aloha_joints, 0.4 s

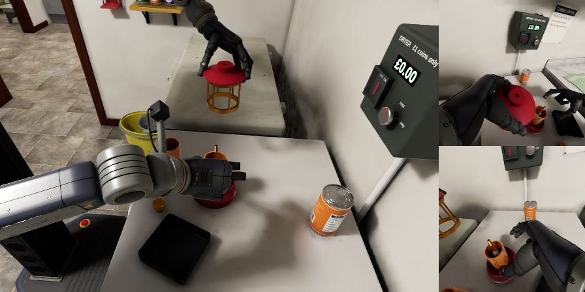R joints 57 38 -76 90 59 -46 33, 554 -96 146, 3 71 -71, 100 -4 0, 77, tips 15 1 124, 24 93 125, 7 93 125, -10 40 66, -22 39 59. L joints 56 89 -101 94 104 -25 40, 562 115 268, -3 -70 -71, -100 4 1, 95, tips 14 10 124, 20 -105 124, 3 -96 125, -12 -93 122, -27 -92 108. Torso joints 693. Base. Camera 565 -485 556, -1 75 -66, 100 5 5
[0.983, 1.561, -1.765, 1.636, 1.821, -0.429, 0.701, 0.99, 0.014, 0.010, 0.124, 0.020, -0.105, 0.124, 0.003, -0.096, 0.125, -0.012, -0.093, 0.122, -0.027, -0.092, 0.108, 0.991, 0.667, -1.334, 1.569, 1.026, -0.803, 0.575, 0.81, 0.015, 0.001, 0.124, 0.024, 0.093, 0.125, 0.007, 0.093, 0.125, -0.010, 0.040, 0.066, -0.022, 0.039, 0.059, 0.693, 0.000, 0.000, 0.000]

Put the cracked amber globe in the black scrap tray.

[0.984, 1.562, -1.763, 1.636, 1.823, -0.431, 0.699, 0.84, 0.016, -0.013, 0.128, 0.019, -0.091, 0.127, 0.004, -0.087, 0.125, -0.012, -0.093, 0.122, -0.028, -0.095, 0.107, 0.963, 0.642, -1.340, 1.554, 0.985, -0.777, 0.589, 0.81, 0.015, 0.000, 0.124, 0.024, 0.093, 0.125, 0.006, 0.094, 0.125, -0.010, 0.040, 0.066, -0.022, 0.039, 0.059, 0.693, 0.000, 0.000, 0.000]
